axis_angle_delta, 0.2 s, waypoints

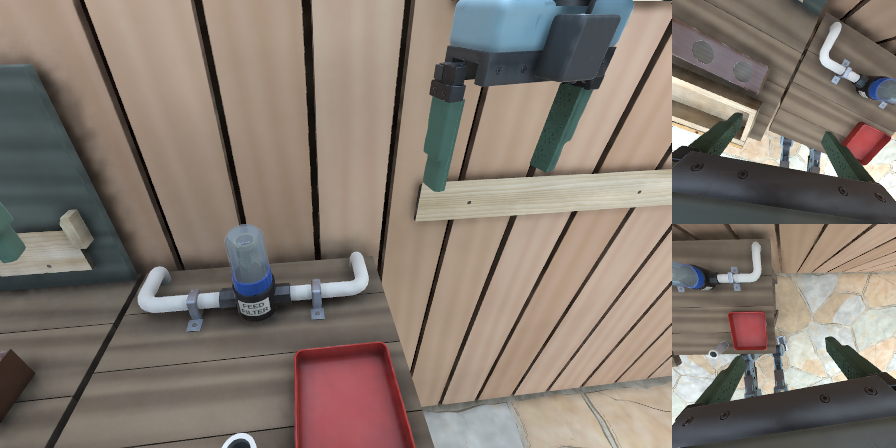R 440 -245 1064, 0 0 -100, 0 -100 0, 110. L 531 233 1011, 0 0 -100, 0 -100 0, 110. Base. Camera 240 -27 1182, 77 -27 -58, -32 -95 0

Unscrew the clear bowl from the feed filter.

right position: 0.0 -0.1 0.0
left position: 0.0 -0.1 0.0; rotation: 0.97 -0.17 0.16 0.1
base: 0.4 0.5 -0.4
